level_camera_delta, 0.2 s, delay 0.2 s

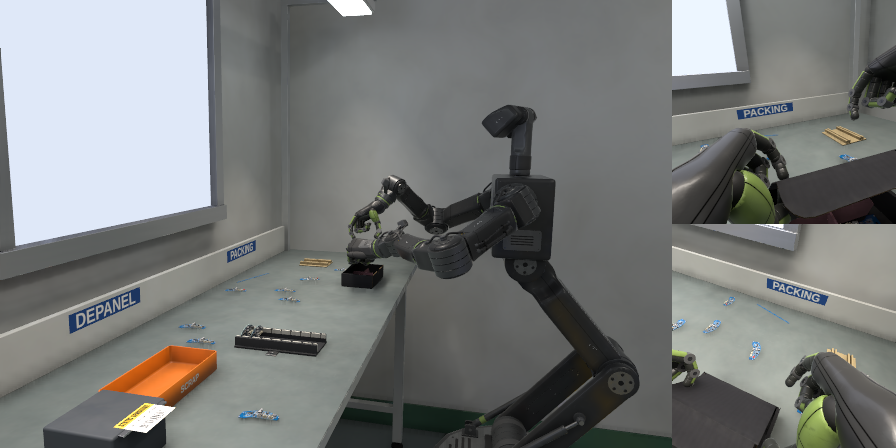R 104 305 1839, -3 90 -43, -97 8 24, 43, tips 15 7 118, 15 87 120, 7 44 74, -10 41 66, -22 39 60. L 72 362 1696, -14 72 68, 88 40 -25, 0, tips 17 -37 107, 21 -54 107, 7 -45 63, -10 -43 56, -22 -42 51. Base. Camera 444, 0 14 99, 100 -1 0

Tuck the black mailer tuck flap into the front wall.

R496500441505500469501t499501500m500500500r500500500l500500500 L500503500500500499500t505485491i500510495m500501501r500500500l500500500 B500500500
